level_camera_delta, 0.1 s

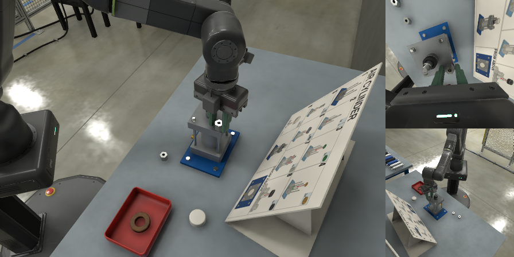R 42 501 448, 0 100 0, 79 0 -61, 26. Base. Camera 660, -3 76 65, 100 4 0

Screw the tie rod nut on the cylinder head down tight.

R500500500499443500500 B500500500
